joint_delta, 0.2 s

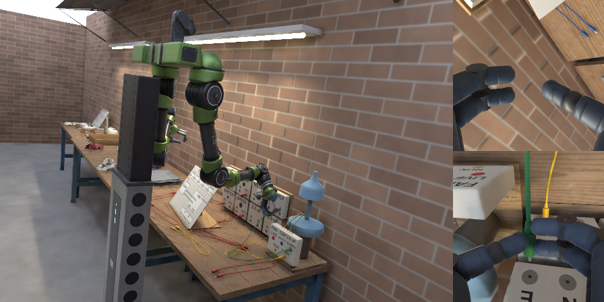R joints -15 13 80 -51 -95 -82, 562 -207 180, 12 -17 -98, -8 98 -18, 2, tips 0 -9 126, 12 10 131, -12 11 131. L joints 59 -4 140 0 -105 -91, 360 505 419, 75 -1 -66, -48 69 -55, 24, tips 0 21 130, 12 -20 131, -12 -20 131. Torso joints 822. Base. Camera -592 -1460 808, 54 82 -19, 84 -53 13

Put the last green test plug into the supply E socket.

R505528463501506507498t500512492i500487492m500487492 L500500500500500500501t500500500i500500500m500500500 B500500500
